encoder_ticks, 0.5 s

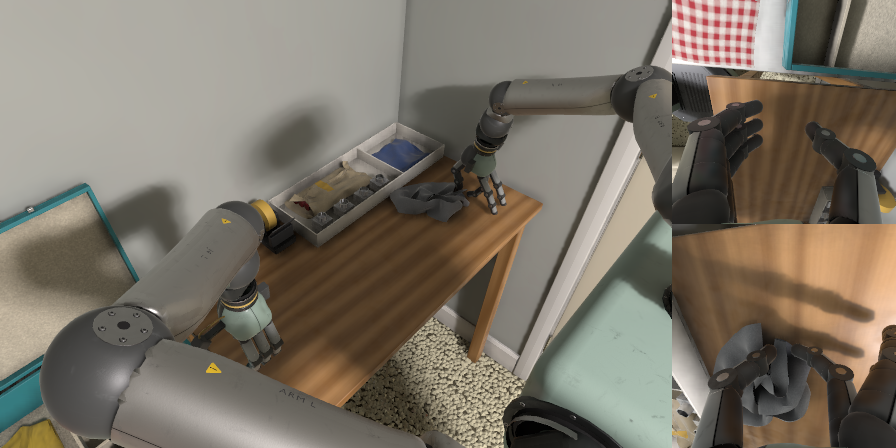R joints 97 59 -125 67 -53 13 -80, 594 -556 28, 18 0 -98, -98 -4 -18, 16, tips 0 -17 145, 23 102 129, 0 16 147, -23 102 129. L joints 113 32 -123 101 -65 11 -22, 560 193 135, 8 1 -100, 100 2 8, 49, tips 0 34 145, 23 -33 147, 0 -32 147, -23 -33 147. Torso joints 704. Base. Camera 96 404 886, 53 -49 -69, -70 -71 -3
3152,2722,621,2806,1444,2192,1135,16,0,-17,145,23,102,129,0,16,147,-23,102,129,3336,2414,646,3198,1311,2172,1798,49,0,34,145,23,-33,147,0,-32,147,-23,-33,147,704,0,0,2048

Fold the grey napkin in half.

3148,2720,622,2805,1447,2191,1137,11,0,-14,145,23,102,129,0,12,146,-23,102,129,3336,2414,646,3198,1311,2172,1798,49,0,35,145,23,-33,147,0,-33,147,-23,-33,147,704,0,0,2048
